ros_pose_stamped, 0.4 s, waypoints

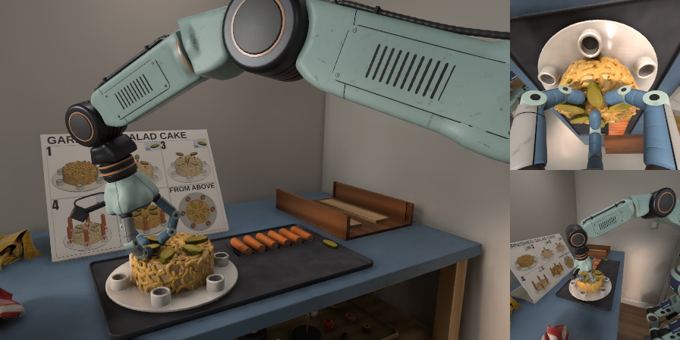R 553 256 77, -4 -32 -95, 80 -57 16, 28, tips 0 -24 133, 20 12 132, -16 10 131. Base. Camera -111 423 352, 85 -49 -19, -50 -87 1
pose: {position: {x: 0.5526, y: 0.2556, z: 0.0774}, orientation: {x: 0.882, y: 0.441, z: -0.093, w: 0.137}}
gripper: {position: 0.0278}
thumb: {thumb_x: 0.0000, thumb_y: -0.0239, thumb_z: 0.1329}
index: {index_x: 0.0197, index_y: 0.0115, index_z: 0.1324}
middle: {middle_x: -0.0163, middle_y: 0.0097, middle_z: 0.1307}
base: {forward: 0.0000, left: 0.0000, turn_left: 0.000}

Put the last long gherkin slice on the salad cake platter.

pose: {position: {x: 0.5526, y: 0.2556, z: 0.0809}, orientation: {x: 0.882, y: 0.440, z: -0.093, w: 0.137}}
gripper: {position: 0.0345}
thumb: {thumb_x: 0.0000, thumb_y: -0.0256, thumb_z: 0.1319}
index: {index_x: 0.0225, index_y: 0.0129, index_z: 0.1325}
middle: {middle_x: -0.0209, middle_y: 0.0123, middle_z: 0.1317}
